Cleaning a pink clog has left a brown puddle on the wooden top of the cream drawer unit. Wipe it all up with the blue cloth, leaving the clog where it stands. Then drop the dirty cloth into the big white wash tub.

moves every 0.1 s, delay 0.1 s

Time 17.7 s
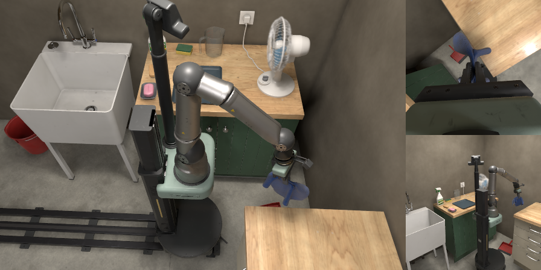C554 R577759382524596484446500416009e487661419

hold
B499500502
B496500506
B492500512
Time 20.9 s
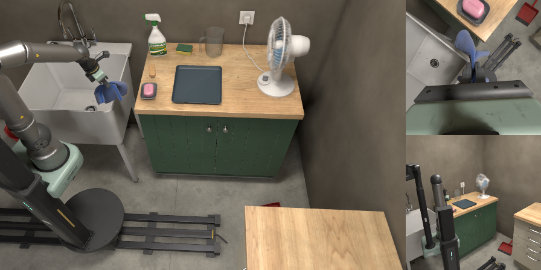C554 R374759516521596520568500427009e317661437

B491538550
B493533545
B495528539
B497524534
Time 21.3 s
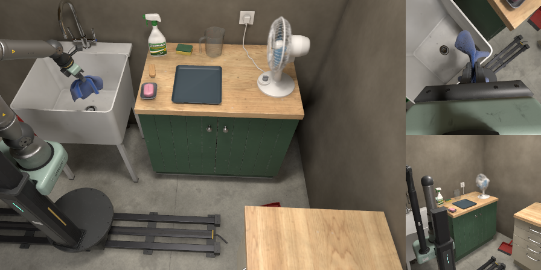C554 R348759523519596522577500436009e303661438

B498520528
B499516522
B499511516
B499507510
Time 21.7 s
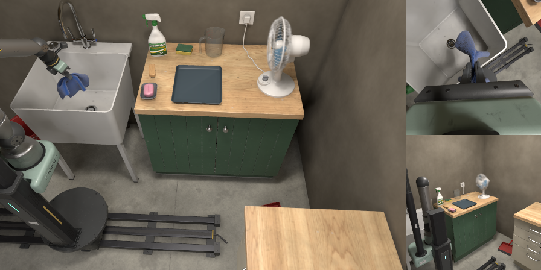C554 R332759527517596524582500443009e293661439

hold
hold
hold
hold
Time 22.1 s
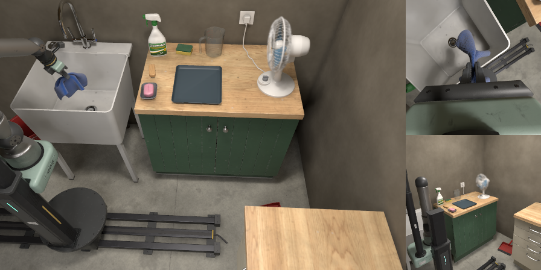C554 R330759527516596524583500444009e291661438

hold
hold
hold
hold
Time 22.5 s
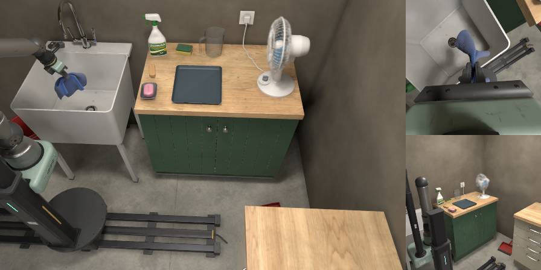C554 R330759527516596524583500444009e291661438

hold
hold
hold
hold
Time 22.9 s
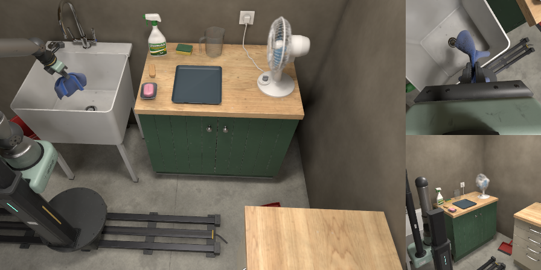C554 R330759527516596524583500444009e291661438

hold
hold
hold
hold
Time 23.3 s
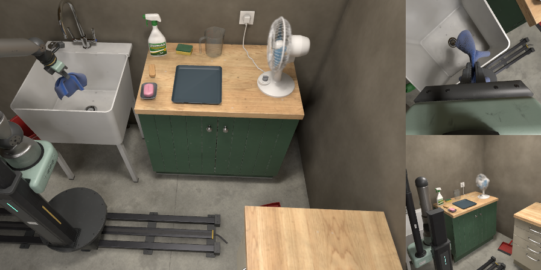C554 R330759527516596524583500444009e291661438

hold
hold
hold
hold
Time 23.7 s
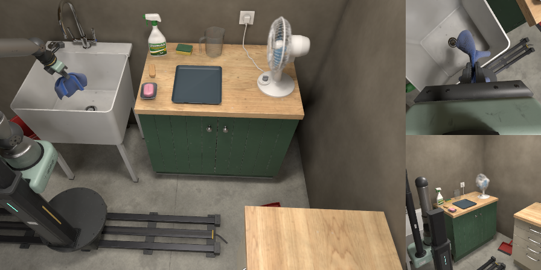C554 R330759527516596524583500444009e291661438

hold
hold
hold
hold
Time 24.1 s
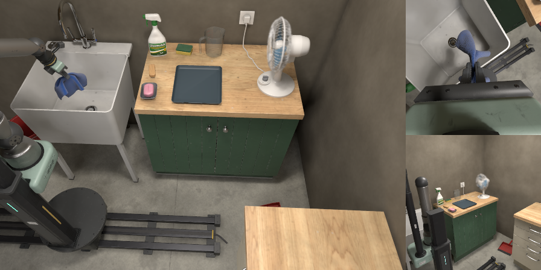C554 R330759527516596524583500444009e291661438

R496507512500498500500
R491515525500497500500
R488522535500496500500
R487525538501495499500
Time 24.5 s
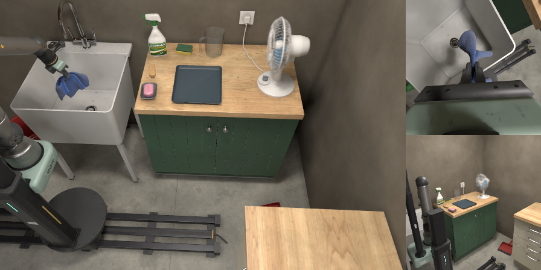C554 R327765537515596524584500446009e296662448

R487529538502495499500
R487532536502495500500
R488535533501494500500
R490538530501494500500
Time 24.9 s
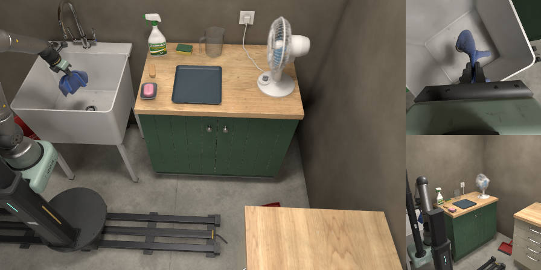C554 R321779552514595526588500453009e304667466

R491538526501495500500
R492537522501495499500
R494533516501495499500
R497525511501496500500
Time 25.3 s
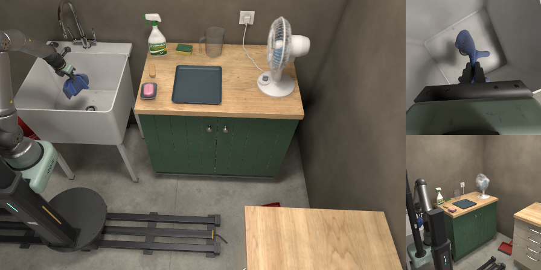C554 R318794562513595528591500459009e306673480

R498513506501498500500
R499504502
R500500499
hold
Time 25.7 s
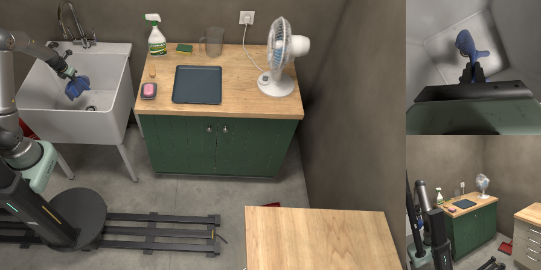C554 R317799564512595529592500461009e307676486

R500500500
hold
hold
hold
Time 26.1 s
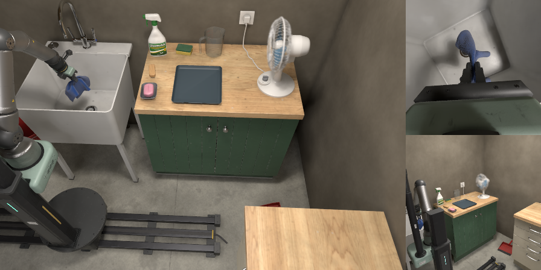C554 R317799564512595529592500461009e307676486

hold
R500500500500500500540
R500500500500500500540
R500500500500500500540
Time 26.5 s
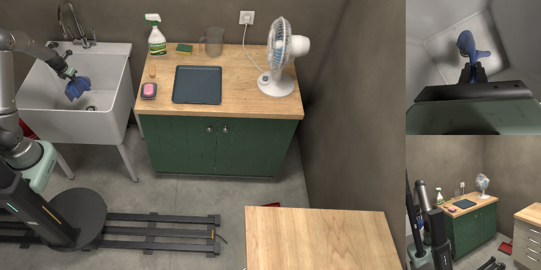C554 R317799564513595529592500461029e307676486

R500500500500500500540
R500500500500500500538
hold
R499494498
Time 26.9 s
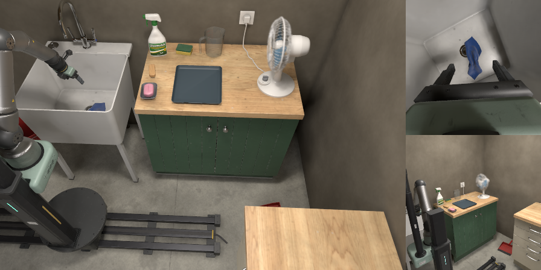C554 R317799564513595529592500461090e307676486

R498481494
R496468490
R495459487
R494456487
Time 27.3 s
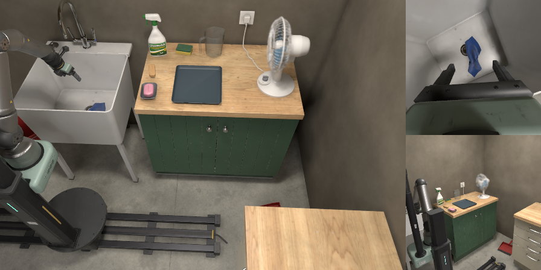C554 R316789561513595529592500461090e306672479

R494455486
R495459487
R496466489
R497477493
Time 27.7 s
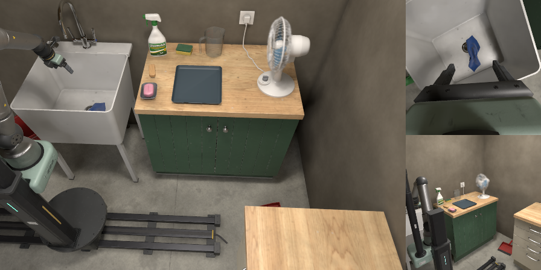C554 R313770555513595529592500461090e302665463

R499489497
hold
hold
hold
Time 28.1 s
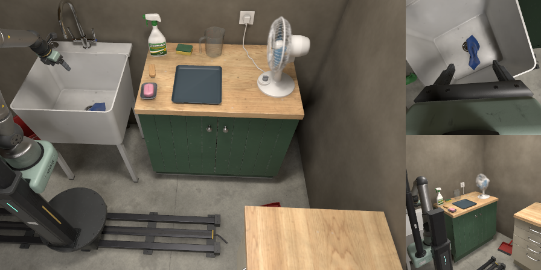C554 R313765553512595529592500461090e300664458

hold
hold
hold
hold
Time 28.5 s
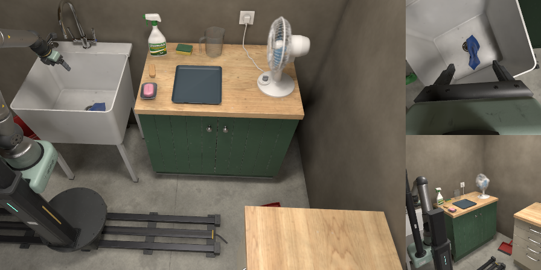C554 R313765553512595529592500461090e300664458

hold
hold
hold
hold
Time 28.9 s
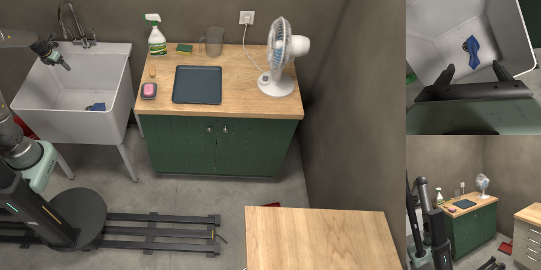C554 R313765553512595529592500461090e300664458

hold
hold
hold
hold
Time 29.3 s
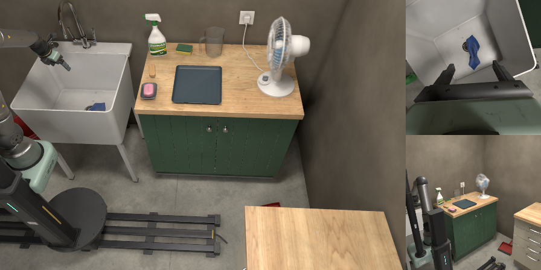C554 R313765553512595529592500461090e300664458

done
